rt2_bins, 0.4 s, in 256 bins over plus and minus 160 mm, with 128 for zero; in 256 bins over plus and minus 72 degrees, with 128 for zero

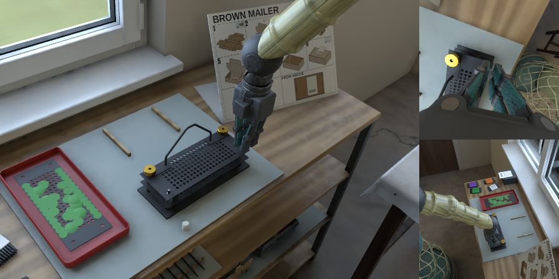R 607 -331 105, -1 0 -100, -98 20 1, 11. Base. Camera 283 406 798, 37 -65 -66, -82 -57 9

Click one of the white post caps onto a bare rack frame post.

0 134 127 126 128 128 128 255 128 128 128
